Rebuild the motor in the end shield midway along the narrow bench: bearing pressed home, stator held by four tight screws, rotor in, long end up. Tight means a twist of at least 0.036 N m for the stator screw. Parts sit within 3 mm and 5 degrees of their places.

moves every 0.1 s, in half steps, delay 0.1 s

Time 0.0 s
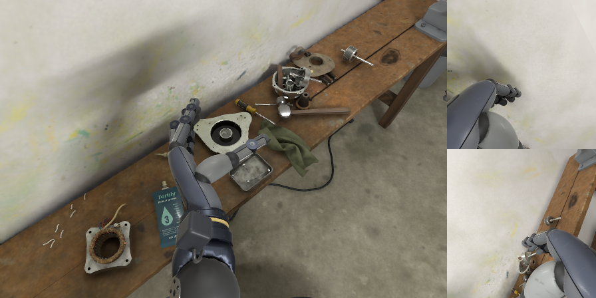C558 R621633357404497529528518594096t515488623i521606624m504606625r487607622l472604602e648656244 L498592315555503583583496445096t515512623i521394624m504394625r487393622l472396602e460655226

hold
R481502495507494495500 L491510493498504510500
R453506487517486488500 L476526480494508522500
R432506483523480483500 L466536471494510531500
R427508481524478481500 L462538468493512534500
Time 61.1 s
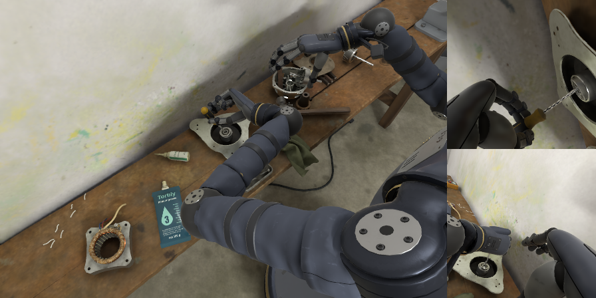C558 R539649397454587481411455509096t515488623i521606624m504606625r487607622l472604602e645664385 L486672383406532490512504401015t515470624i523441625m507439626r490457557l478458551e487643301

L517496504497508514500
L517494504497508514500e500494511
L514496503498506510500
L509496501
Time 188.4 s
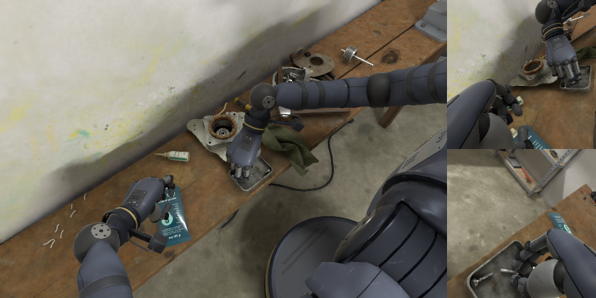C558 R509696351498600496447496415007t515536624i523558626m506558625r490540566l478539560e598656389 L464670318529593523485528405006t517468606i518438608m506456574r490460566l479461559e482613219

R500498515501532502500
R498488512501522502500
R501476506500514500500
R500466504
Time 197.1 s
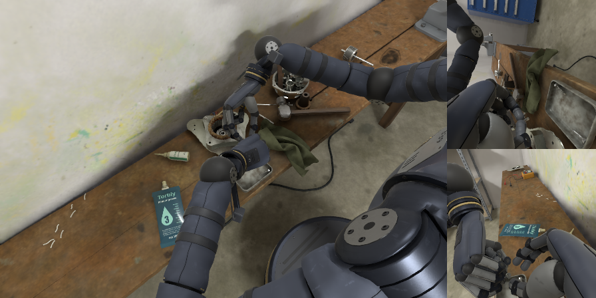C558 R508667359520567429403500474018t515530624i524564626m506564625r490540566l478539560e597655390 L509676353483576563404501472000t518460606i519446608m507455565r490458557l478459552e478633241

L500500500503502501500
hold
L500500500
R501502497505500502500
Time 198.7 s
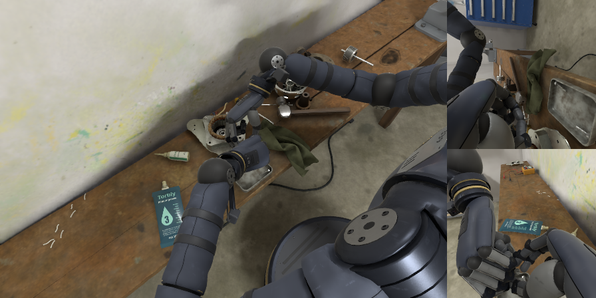C558 R509670355517574435403499475011t515533624i524560626m506559626r490540566l478539560e600657389 L509676353483574565403501474000t518461606i519447607m507456567r490459560l479460554e478633241

Ri500494500m500495500
Rt500504500i500493499m500494500
Rt500506499i500498499m500495499
Rt500504499i499497499m500499499
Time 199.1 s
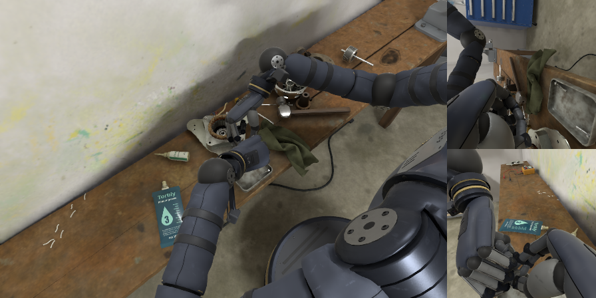C558 R509670355517574435403499475002t515536625i524554626m506553626r490540566l478539560e600657389 L509676353483574565403501474000t518461606i519446607m507457567r490459560l479460554e478633241

Rt500503499r500500499l501501499
hold
Rr500500498
Rl500500499
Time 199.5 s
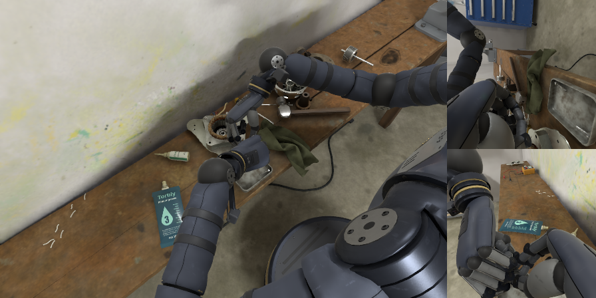C558 R509670355517574435403499474002t515537625i524555626m506554625r490540565l479540559e600657389 L509676353483574565403501474000t518461606i519447607m507457567r490459560l479460554e478633241

hold
Li500501499
Lt501500500i500501500
Lt500502500i500498500
Lt500503500i500497500
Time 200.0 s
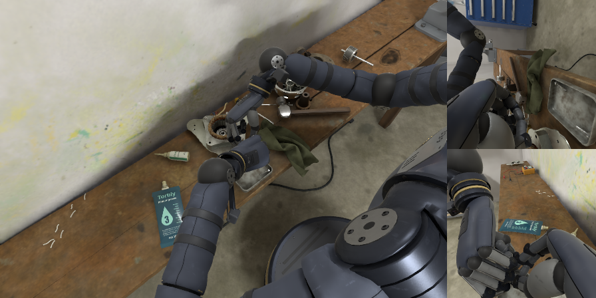C558 R509671355517574435403499474002t515537625i524555626m506554625r490540564l479539558e600657389 L509675353483574565403501474000t519461606i519446608m507457567r490459560l479460554e478633241

Lt499505501i499495500
Lt499508500i499493500m500500502r500500501l500500501
Lt499508500r500500502l500500502
Lt499507500m500500502l500500503
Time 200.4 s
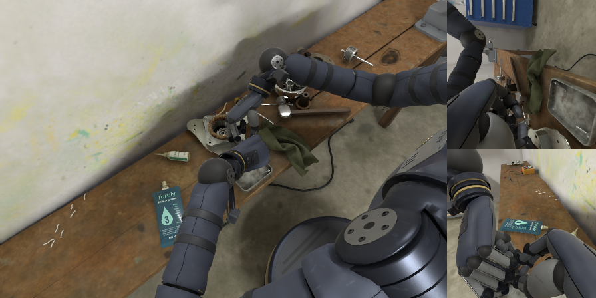C558 R509671355517574435403499474002t515537625i524555626m506554625r490540564l479539558e600657389 L509675353483574565403501474005t518468606i518439607m507457569r490459561l479460555e478633241

Lt500501500i500498500m499500505r500500502l500500502
Lr500500502l500500502
Lt500498500m500500502r500500502
L500500500m500500501r500500502
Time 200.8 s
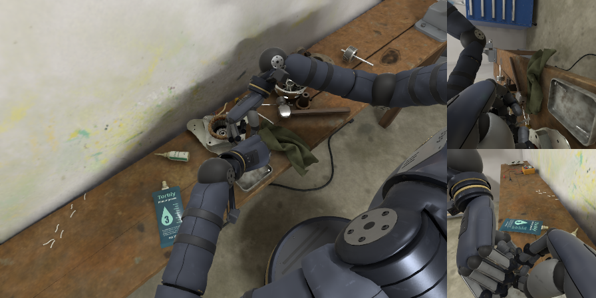C558 R509671355517574435403499474002t515537625i524555626m506554625r490540564l479539558e600657389 L509675353483574565403501474007t518469606i518437607m506457573r490459564l478460558e478633241

Ll500501501
hold
Lr500501501
R498492505 L501496497l501500501
R496480517 L502490490l501500501
R494476527504496505500 L499484483497498499500
R495480528511486511500 L495482478496494495500
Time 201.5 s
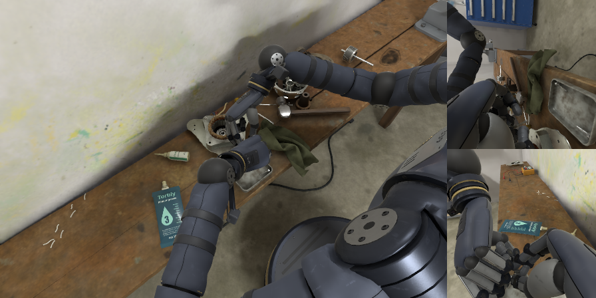C558 R508668357517574435403499474002t515537625i524555626m506554625r490540564l479539558e599655391 L509674352483575564403501474007t518469606i518437607m506457574r490460566l479461560e477631239

R494488527515476515500 L481484476494488487500
R495496519518472516500 L467490475491482480500
R496502517518472516500 L460496473488478477500
R497504514520472517500 L459496474488476477500
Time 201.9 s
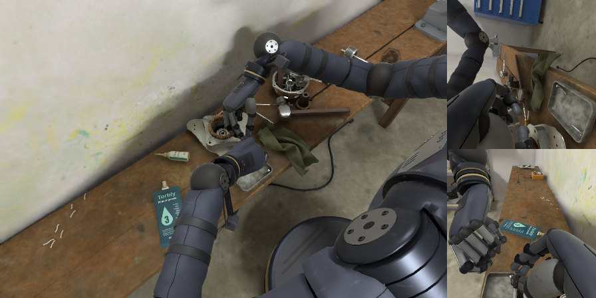C558 R507666363518583447410493457002t515537625i524555626m506554625r490540564l479539558e594650394 L505671346485580559407509464007t518469606i518437607m506457574r490460566l479461560e477625233

R497506514520472517500 L456498473488476477500
R497506514519472518500 L456498473488476477500
R497504514519472518500 L459498474486476478500
R499504513519472518500 L459496474488478477500
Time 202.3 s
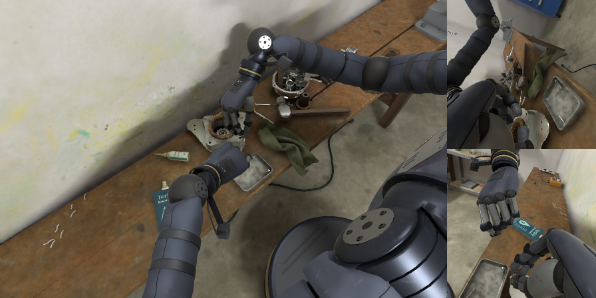C558 R506668367516592464422489438002t515537625i524555626m506554625r490540564l479539558e591647395 L496671340490587549418520447007t518469606i518437607m506457574r490460566l479461560e478619228

R499506513519472518500 L456498473488478477500
R499506513520472517500 L456498473488476477500
R499506513520472516500 L459498474488476477500
R499508513518474516500 L457498475488476477500
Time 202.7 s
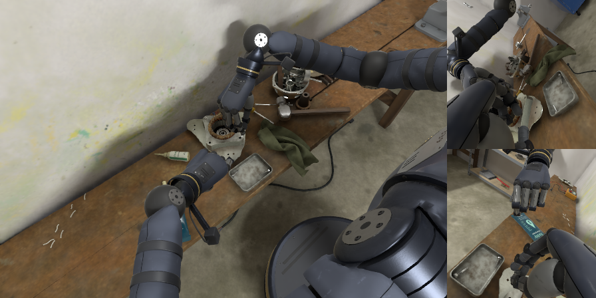C558 R506669370509598480438490422002t515537625i524555626m506554625r490540564l479539558e589644397 L487671334498592539433528431007t518469606i518437607m506457574r490460566l479461560e478613224

R499514513519474518500 L456498473486478478500
R499522513518474516500 L456498473486478478500
R500530511514480512500 L458500472487476475500
R501538506507490506500 L458500472487476475500
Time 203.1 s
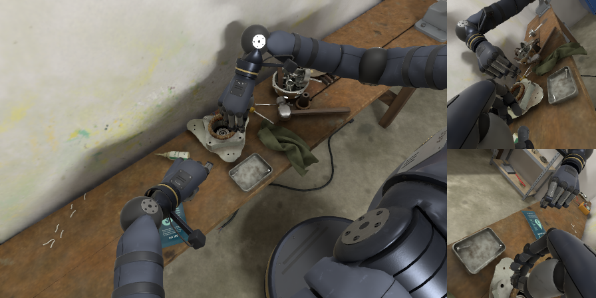C558 R505673374500600494456494411002t515537625i524555626m506554625r490540564l479539558e589643397 L478670328509595531451531418007t518469606i518437607m506457574r490460566l479461560e479609222

R501534502 L456500473488476477500
L456498473488476477500
L456498473488476477500
L458498472488478477500
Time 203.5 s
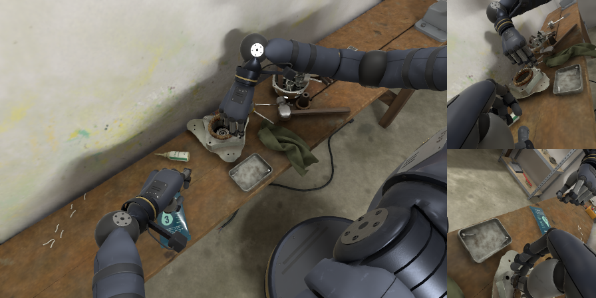C558 R505679374498600496458495409002t515537625i524555626m506554625r490540564l479539558e590645396 L469670322521594525473530409007t518469606i518437607m506457574r490460566l479461560e479607220

R500500500 L467500479490482482500
L485500489
L497500497497498499500
hold
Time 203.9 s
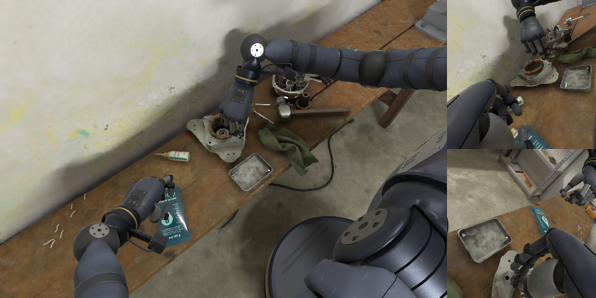C558 R505679374498600496458495409002t515537625i524555626m506554625r490540564l479539558e590645396 L464670318528593523485528405007t518469606i518437607m506457574r490460566l479461560e479606220

hold
R498500501496500491500
R496502502494500481500
R494502502493500479500
